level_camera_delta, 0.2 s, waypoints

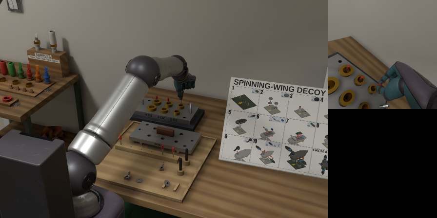R 63 843 1596, 3 99 10, 31 -11 94, 0, tips 15 35 124, 16 52 126, 7 45 63, -11 42 56, -22 42 51. Base. Camera 943, -1 49 87, 100 1 0

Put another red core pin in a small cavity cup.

R500508500500500500501t503513496i502487495m500500500r500500500l500500500 B500500500
